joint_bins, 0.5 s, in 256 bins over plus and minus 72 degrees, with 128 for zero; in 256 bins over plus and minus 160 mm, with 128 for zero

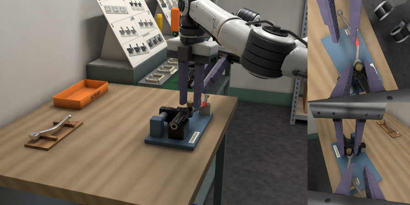R joints 57 54 -36 133 -107 77 23, 463 -116 102, 54 52 -67, 70 -72 0, 26. L joints 104 0 -84 65 -80 101 -56, 490 -36 86, 0 0 -100, -85 53 0, 32. Torso joints 205. Base. Camera 499 969 455, 8 -93 -35, -100 -9 0

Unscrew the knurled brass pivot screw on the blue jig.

128 128 128 128 128 128 128 52 128 128 127 128 128 128 138 19 128 128 128 128
